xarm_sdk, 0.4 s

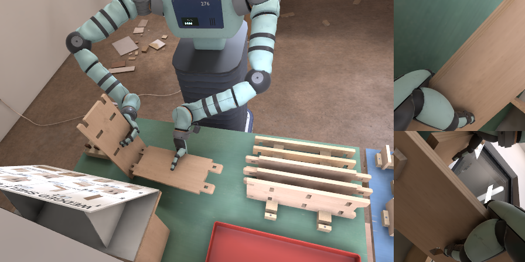R 589 -199 949, 97 -23 1, 22 95 21, 6, tips 13 27 104, 19 45 105, 4 47 105. L 626 -7 872, 98 -17 6, -8 -11 99, 6, tips 13 -29 105, 18 -48 105, 4 -49 105. Base. Camera 991 298 1692, -53 -26 -81, -23 96 -15
right.set_servo_cartesian([588.6, -199.2, 949.2, 86.9, 77.7, 73.9])
right.set_gripper_position(68)
right.move_thumb(13.0, 27.1, 104.2)
right.move_index(19.4, 45.4, 105.2)
right.move_middle(3.7, 46.8, 105.1)
left.set_servo_cartesian([625.7, -6.8, 871.9, 86.5, -7.1, 80.4])
left.set_gripper_position(68)
left.move_thumb(13.2, -29.2, 104.9)
left.move_index(18.2, -47.8, 105.1)
left.move_middle(4.4, -48.8, 104.6)
base.move(0.0, 0.0, 0.0)

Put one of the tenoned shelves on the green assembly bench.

right.set_servo_cartesian([588.4, -199.2, 946.9, 88.1, 77.7, 75.1])
right.set_gripper_position(0)
right.move_thumb(19.6, 53.0, 92.2)
right.move_index(16.2, 29.4, 97.4)
right.move_middle(3.6, 39.5, 101.6)
left.set_servo_cartesian([621.4, -30.7, 867.5, 86.6, -7.1, 80.4])
left.set_gripper_position(0)
left.move_thumb(16.7, -54.3, 93.8)
left.move_index(16.7, -32.9, 98.4)
left.move_middle(4.3, -40.2, 100.7)
